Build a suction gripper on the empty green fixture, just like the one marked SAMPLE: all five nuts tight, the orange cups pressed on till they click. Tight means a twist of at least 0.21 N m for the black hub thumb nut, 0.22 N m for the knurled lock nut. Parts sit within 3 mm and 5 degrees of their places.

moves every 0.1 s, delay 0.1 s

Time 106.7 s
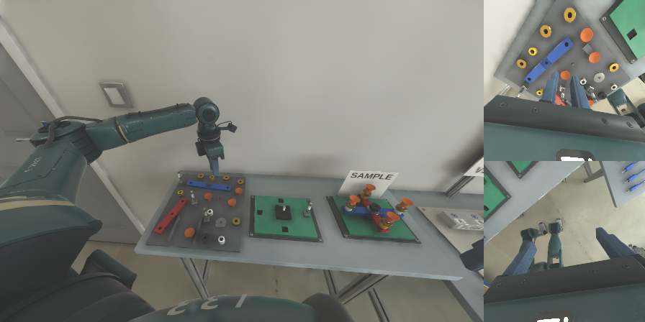C537 R596564270499600499591500459110e633530209 L469593362500600500545500411023e405543320

L449501517500498500500
L450504516500498500500
L452507516500498500500
L460510513500498501500
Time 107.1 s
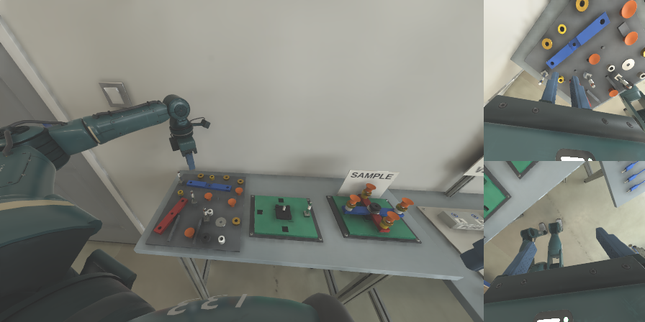C537 R596564270499600499591500459110e633530209 L447594369501600499548499412023e396542313

L469513510
L482513506
L493511502
L499507500
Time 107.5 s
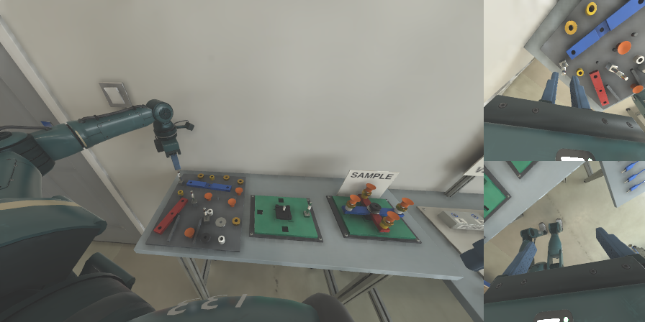C537 R596564270500600499591500459110e633530209 L436599372500600499549499413023e394543310

hold
hold
L501509500
L501518500
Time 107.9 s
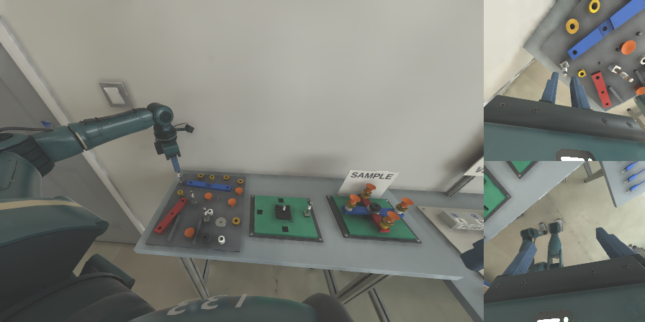C537 R596564270500600499591500459110e633530209 L436600372500600499549499413023e394543310

L501525501
L500526501
L500523499
L500518499501500499500
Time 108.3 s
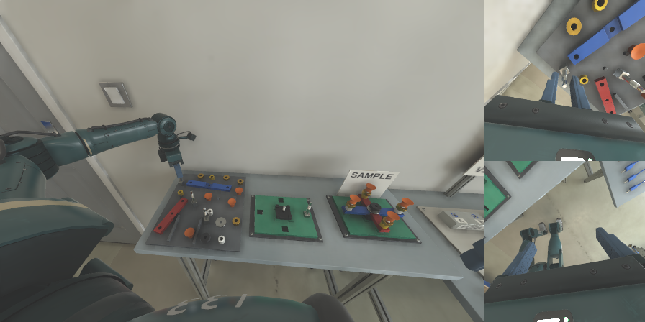C537 R596564270500600499591500459110e633530209 L436610372500600499549499413023e394546311

L500512500
L500508500
hold
L500501500
